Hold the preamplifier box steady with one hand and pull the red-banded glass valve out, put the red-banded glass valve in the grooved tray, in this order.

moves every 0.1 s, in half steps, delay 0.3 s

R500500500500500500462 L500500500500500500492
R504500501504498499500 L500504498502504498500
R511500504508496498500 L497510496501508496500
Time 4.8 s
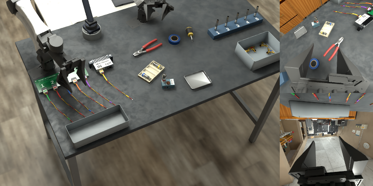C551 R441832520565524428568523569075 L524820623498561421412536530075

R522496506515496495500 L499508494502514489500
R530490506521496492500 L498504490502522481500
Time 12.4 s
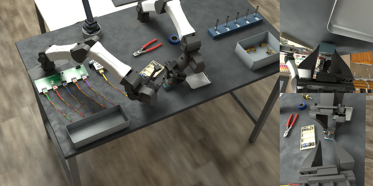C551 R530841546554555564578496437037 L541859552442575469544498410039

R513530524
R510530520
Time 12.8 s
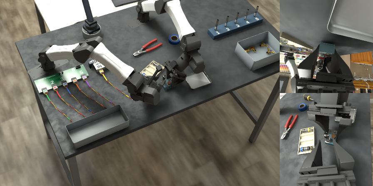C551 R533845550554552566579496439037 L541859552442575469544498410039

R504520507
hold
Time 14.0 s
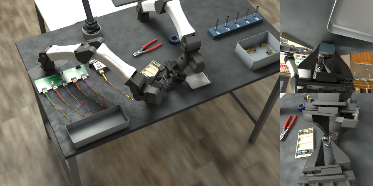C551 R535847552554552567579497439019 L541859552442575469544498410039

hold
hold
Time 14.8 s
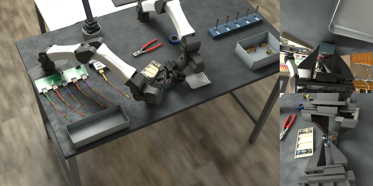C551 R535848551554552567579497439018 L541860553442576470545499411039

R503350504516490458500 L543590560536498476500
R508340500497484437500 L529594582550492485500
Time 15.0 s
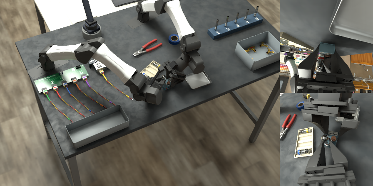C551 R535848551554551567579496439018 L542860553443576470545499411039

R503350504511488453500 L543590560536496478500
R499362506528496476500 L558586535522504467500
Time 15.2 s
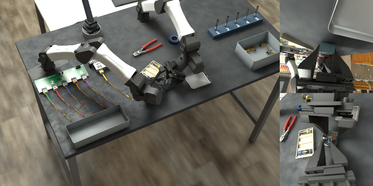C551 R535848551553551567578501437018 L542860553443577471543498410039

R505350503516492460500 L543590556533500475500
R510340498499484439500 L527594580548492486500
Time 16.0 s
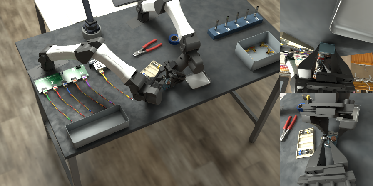C551 R535847551553551567578500438018 L542860553443577471544498410039

R502352502516492460500 L544592556533500475500
R508342498499486439500 L529594582548492486500
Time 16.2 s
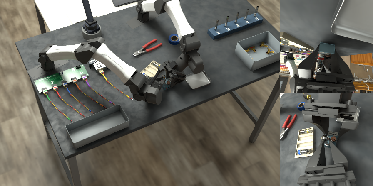C551 R535847552554551567580495440018 L541860554443577471545500411039

R502352502511488453500 L543590560536496478500
R499364504528496476500 L558586533522504467500
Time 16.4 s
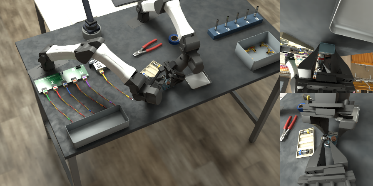C551 R535847551553551567578500438018 L541860553443577471544498410039

R504352501516492462500 L546590554533500475500
R510342498499484439500 L533594579548492486500
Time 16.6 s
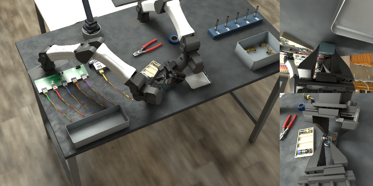C551 R535847551554551567580494440018 L541860554443577471546500411039

R504354501511488453500 L547590560534496478500
R499378504524498479500 L560584532520504467500
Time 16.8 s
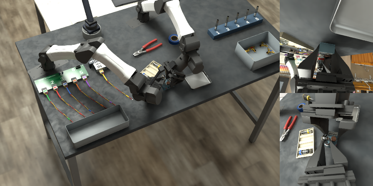C551 R535847551553551568578500438018 L541860553443577471544498410039

R500404500506498478500 L544588554532500477500
R507426492484492461500 L523592579549490488500
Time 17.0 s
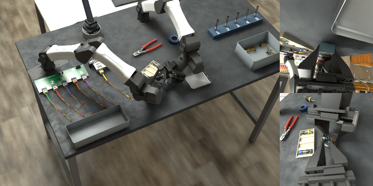C551 R535843551556546569580492441018 L542860554443577472546501411039

R505462495490494473500 L527590572544492487500
R498482502508498498500 L538588553534496478500
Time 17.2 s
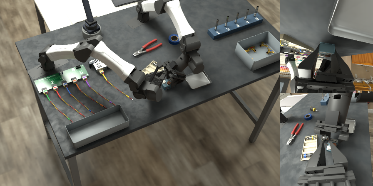C551 R535835552557540572580494440018 L542861553444578471543498410039

R498484500513500503500 L539588551532500477500
L538588553532498479500
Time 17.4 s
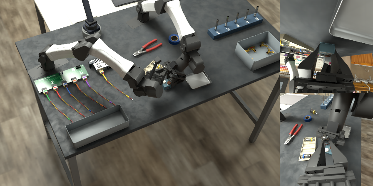C551 R536831551560539570580481443017 L542861554443577472545500411039

hold
hold
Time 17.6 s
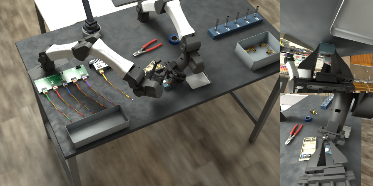C551 R535831551559539571580486442018 L542861554444578471545499411039

R491490496497500496500 L528572543527498484500
R482494494489500498500 L519554533520498488500
R471494498481496496500 L509536523513498493500
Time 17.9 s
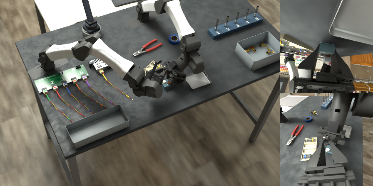C551 R535831551559539571580487441017 L542861554444578471544499410039

R464488504474494493500 L501520512506498499500
R460486513463490489500 L497510507504500501500
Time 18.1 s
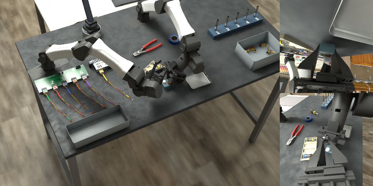C551 R535831551559540571580486442018 L542861554444577471544499410039

R459490521452486488500 L496502503502500502500
R462496522444482487500 L496500503500500502500
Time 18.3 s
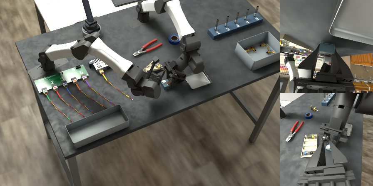C551 R532832551558544569581481444018 L542860553443577471544498410039

R467504527438478487500
R476508534434476487500
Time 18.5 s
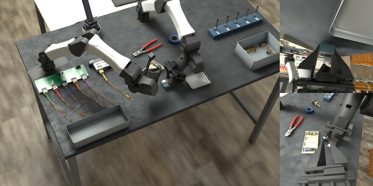C551 R528832553557551565582472450018 L541860553443577471544498410039

R485512536432474490500
R492512532432472490500
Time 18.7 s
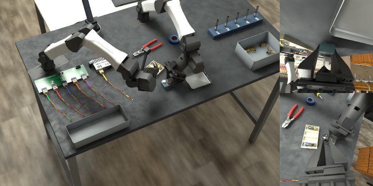C551 R525832554556560557583459462018 L541860553443577470544498410039

R495510526432472490500
R498508521432472490500
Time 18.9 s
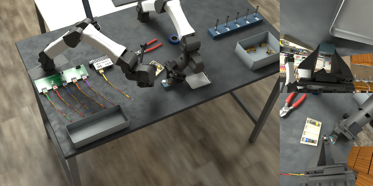C551 R523834558554570547584450479018 L541860553443577470544498410039

R502504518433472492500
R503502516433470494500
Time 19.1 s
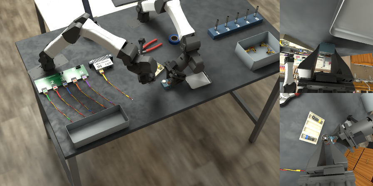C551 R522837561552578536584445499018 L541860553443577470544498410039

R503502514433470494500
R501504514434470496500
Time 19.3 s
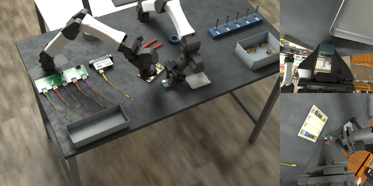C551 R522838562551583523581445519018 L541860553443577470544498410039

R497506513434470499500
R497506513439474501500
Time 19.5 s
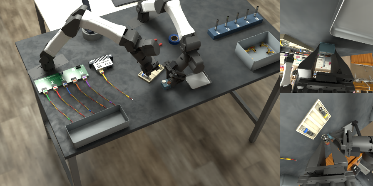C551 R523840564550586509578451539018 L541860553443577470544498410039

R495506513445476499500
R494504511457482499500
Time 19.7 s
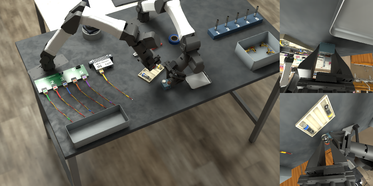C551 R522841565550586495573461556018 L541860553443577470544498410039

R492502510467486499500
R493498508475490499500
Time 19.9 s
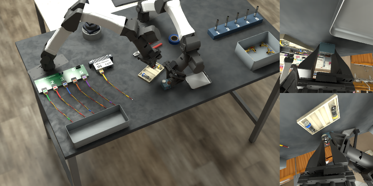C551 R522843566550585481568475569018 L541860553443577470544498410039

R495498505482492500500
R499496504489494498500
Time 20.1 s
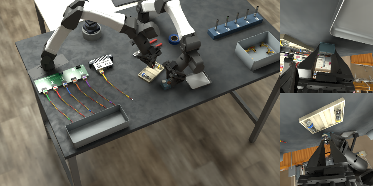C551 R521845567551582473564485576018 L541860553443577470544498410039

R499494504493496497500
hold
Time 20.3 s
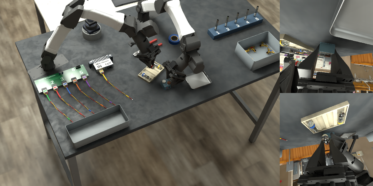C551 R520846567551580469562492578018 L541860553443577470544498410039

R501492504
hold
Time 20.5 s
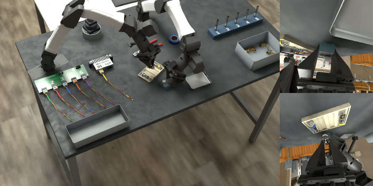C551 R520846567551580467560494579018 L541860553443577470544498410039

hold
R500502502498498500500 L496502503500500502523
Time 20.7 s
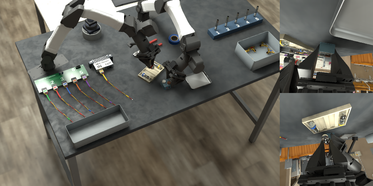C551 R520847568551579467560495580018 L541860553443577470544498410039

R501514504497498505500 L496504503
R503526504496498509500 L495504503502500502500
R502536502497498513500 L501504496
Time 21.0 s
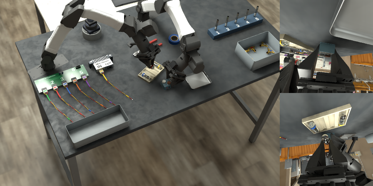C551 R520847568551579467560495580018 L541860553443577470544498410039

R500542502497496515500 L510502498
R498540502497496513500 L514498499
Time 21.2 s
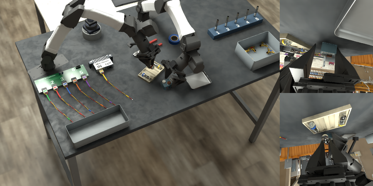C551 R520847568550580467560496580018 L541860554442576472544500410062

R500536502498498509500 L519490502498500498500
R504530499497498507500 L528482504
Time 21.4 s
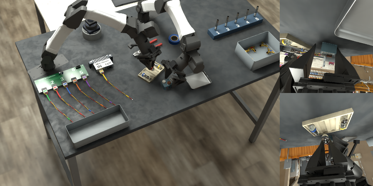C551 R520851568547581466560499580018 L541860555442576471545500410062

R502526502 L535476511
R500524502498498502500 L539468512
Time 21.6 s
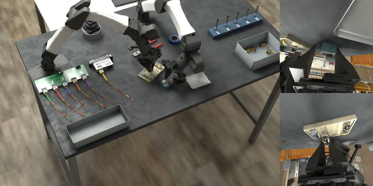C551 R520854568544583466559501581018 L542859555442576471544500410062

R498522500 L537466513
R496522501 L533470511500500500500
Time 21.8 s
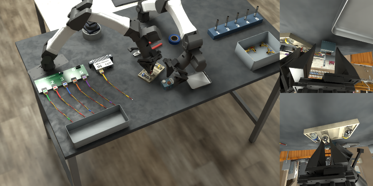C551 R520857568543584466559503581018 L544857556442576471544499410062

L525480511
L518488508
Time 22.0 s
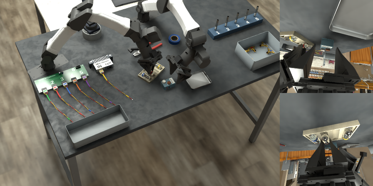C551 R520858568543583466559502581018 L548853557443576470545498411062

L511494506
L509496504
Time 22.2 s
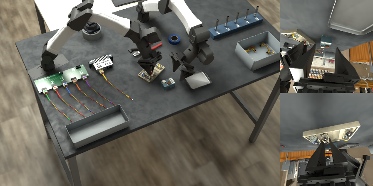C551 R520858568543583466558503581018 L551850558443576470545498411062

hold
hold
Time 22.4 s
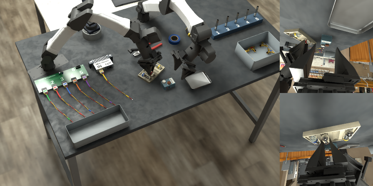C551 R520858568543583466558503581018 L552848559443576470545498411062

hold
R496514501499500504510
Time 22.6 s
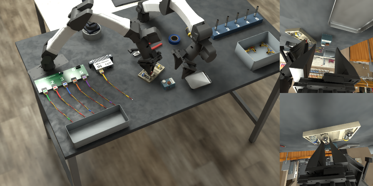C551 R520858568543583466558503581018 L552847559443576470545498411062

R496512503499500504508
hold
R498508502
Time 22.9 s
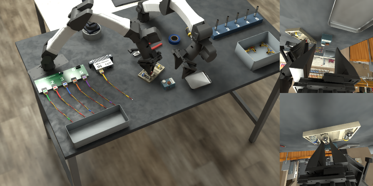C551 R520858568543583466558503581018 L553847559443576470545498411062

R502492502500500500500
R504474501499500496500
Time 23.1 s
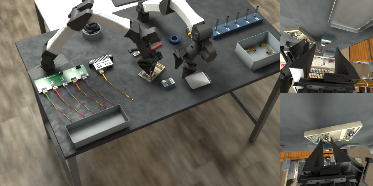C551 R520858568543583466559503581026 L553847559443576470545498411062

R503464504
R499450506499500496500
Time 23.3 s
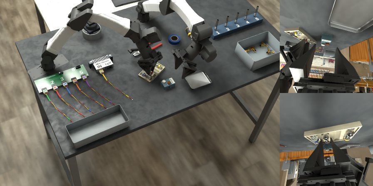C551 R520858568543584466559503581026 L553847559443576470545498411062

R498432511
R493418516
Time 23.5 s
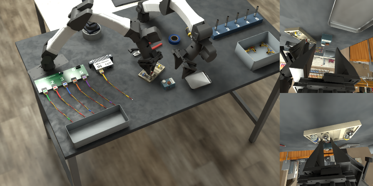C551 R520857568543583466559503581026 L553847559443576470545498411062

R484410522
R475410526
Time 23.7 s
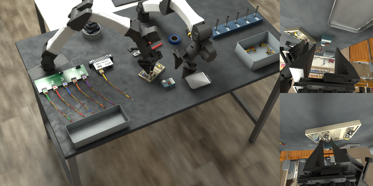C551 R519856568542584466559504581026 L553847559443576470545498411062

R469420527
R470432525
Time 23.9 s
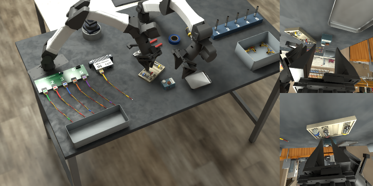C551 R518850569543584466558503581026 L553847559443576470545498411062

R477448519
R486458513
